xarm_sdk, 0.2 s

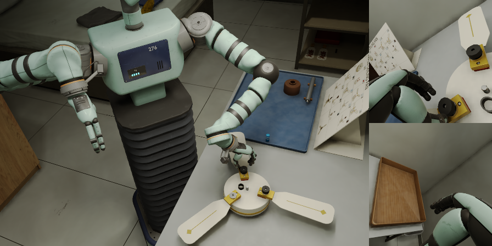R 471 -241 1336, 0 0 -100, 100 0 0, 81, tips 13 -10 103, 18 89 104, 3 90 105. L 414 226 919, 0 0 -100, -14 -99 0, 35, tips 13 -15 104, 18 -63 105, 4 -63 105. Base. Camera 1167 -215 1938, -71 21 -67, 37 92 -10
right.set_servo_cartesian([470.7, -240.5, 1336.2, 179.9, 0.0, 90.0])
right.set_gripper_position(850)
right.move_thumb(12.6, -10.3, 103.3)
right.move_index(17.8, 89.0, 104.3)
right.move_middle(3.4, 89.6, 105.3)
left.set_servo_cartesian([413.5, 226.2, 919.1, -180.0, -0.1, -7.8])
left.set_gripper_position(369)
left.move_thumb(13.0, -15.3, 104.1)
left.move_index(18.0, -63.1, 105.5)
left.move_middle(3.7, -62.6, 104.8)
base.move(0.0, 0.0, 0.0)

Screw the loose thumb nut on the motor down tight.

right.set_servo_cartesian([470.6, -240.3, 1336.2, 179.8, 0.0, 90.0])
left.set_servo_cartesian([398.8, 241.5, 920.1, -179.9, -0.1, 1.0])
left.move_thumb(13.5, -15.3, 104.1)
left.move_index(18.0, -63.2, 105.4)
left.move_middle(3.8, -62.7, 104.8)
base.move(0.0, -0.1, 0.0)
